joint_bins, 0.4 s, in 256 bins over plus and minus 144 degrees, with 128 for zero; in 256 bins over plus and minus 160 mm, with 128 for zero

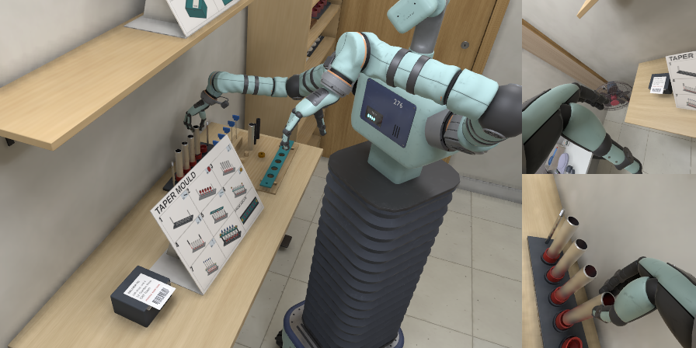R joints -4 50 22 83 74 -72 13, 385 -606 155, 2 2 -100, 97 -24 2, 17, tips 12 23 105, 17 52 106, 3 55 105. L joints 123 64 -86 108 122 -96 100, 440 113 551, 0 0 -100, -100 0 0, 81, tips 13 10 103, 18 -89 104, 3 -90 105. Torso joints 430. Base. Camera 949 743 1067, -43 -67 -61, -86 51 5

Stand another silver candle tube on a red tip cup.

128 127 128 127 127 129 127 7 128 128 128 128 128 128 128 128 128 128 128 128 128 128 128 128 255 128 128 128 128 128 128 128 128 128 128 128 128 128
